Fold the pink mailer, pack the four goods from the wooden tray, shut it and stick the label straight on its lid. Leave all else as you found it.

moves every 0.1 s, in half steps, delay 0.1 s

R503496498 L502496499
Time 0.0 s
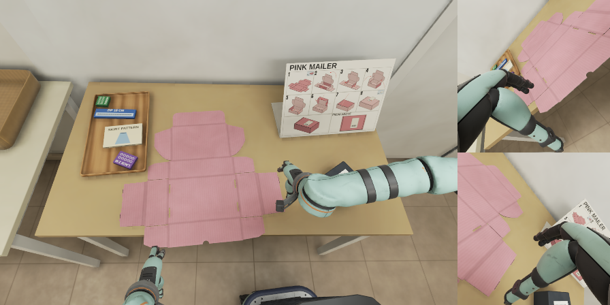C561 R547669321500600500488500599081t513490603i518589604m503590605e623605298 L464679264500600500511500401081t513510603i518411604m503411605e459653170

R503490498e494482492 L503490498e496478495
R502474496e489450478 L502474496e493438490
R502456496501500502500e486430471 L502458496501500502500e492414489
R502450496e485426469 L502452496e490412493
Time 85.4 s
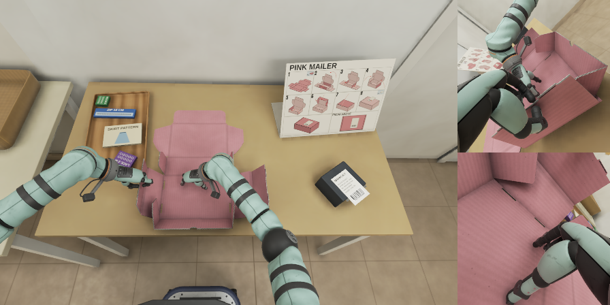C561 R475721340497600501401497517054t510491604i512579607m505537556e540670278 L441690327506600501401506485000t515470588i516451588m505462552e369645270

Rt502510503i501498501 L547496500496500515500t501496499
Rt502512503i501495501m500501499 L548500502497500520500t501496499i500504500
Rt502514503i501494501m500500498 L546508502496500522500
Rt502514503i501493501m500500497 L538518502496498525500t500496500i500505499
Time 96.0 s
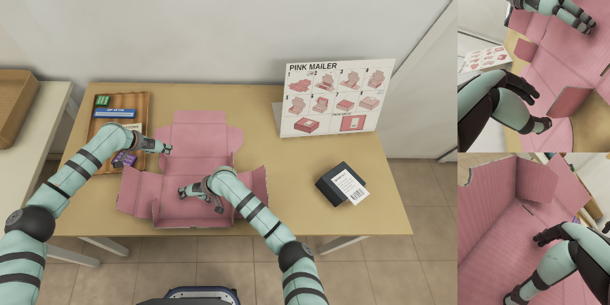C561 R478721327496600501401496516081t512489603i518586605m504587605e551677271 L447700364499594534400500498026t513480605i517440606m503443605e395651285

R500508497 L500526497t500496500i500506500m500504500
R500512497t500505502m500499500 L500528497t500500499i500502500m500501500
R503516498t500515504i500494502m500496501 L502526499t501493498i500506498m500504499
R503516498t501525504i499487502m500493501 L502516499t500499500i500502500m500501500
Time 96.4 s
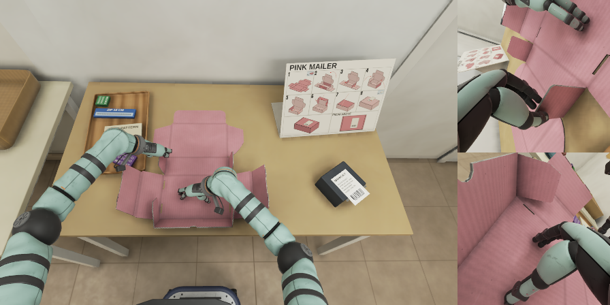C561 R478721327496600501401496516081t512489603i518585605m503586604e550677271 L447707363499594534400500498014t513474604i517447606m503447605e398654284

Rt501528504i499485502m500491501 L500504500t500495499i500504499m500502499
Rt501523503i500491501m500492501 Lt501489497i500507498m500504499
Rt501518503i500495501m500496501 Lt500500501i500501500m500502500
Rt501512502i500499500m500500501 Lt500500501i500501501m500503501
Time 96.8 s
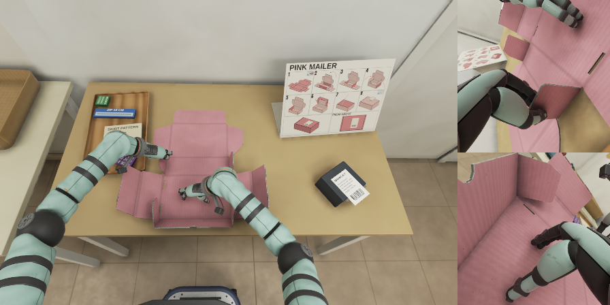C561 R478721327497600501401497516074t512494604i517579607m503581605e550677271 L447708363499594534400500498002t513467603i518453604m503451604e398654284

Rt501509502i500501500m500501501 Lt499506501i500496501m500503501
Rt501506501i500502499m500502500 Lm500504500
Rt501505501i500503499m500503500 Lm500505500
Rt500504501i500504499 Lt501494499i500504499m500501499
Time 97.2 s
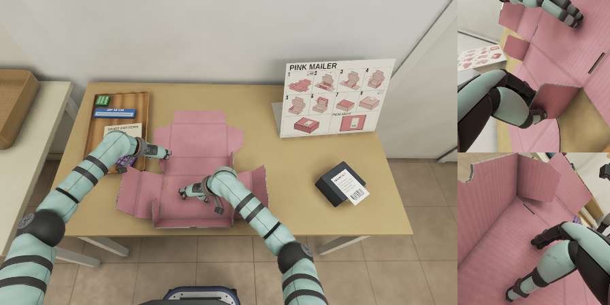C561 R478721327497600501401497516075t512493604i517579606m504581605e550677271 L447708363499594534400500498007t512472604i518450605m503455605e398654284

Rt501503501 Lt502482494i499513496m500504497
Ri500503500m500504501 Lt500497500i500503500m500502500
Lt500505501m500499500
Rt500503501m500505501 Lt501493498i500503499m500503499
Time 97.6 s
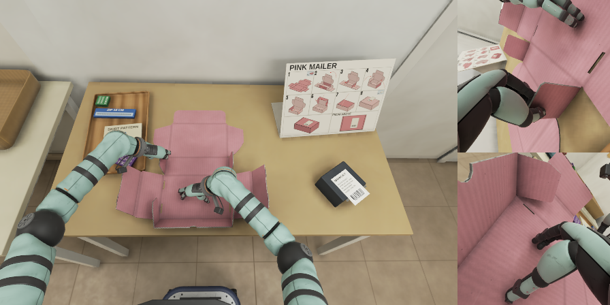C561 R478721328497600501401497516078t512492604i517584606m504580605e550677271 L447708363499594534400500498001t513468604i517454604m503455605e398654284

Lt502479491i499511495m501506496
Ri500501500 Lt503472486i499516492m501510495
Lt503475487m501511494
hold
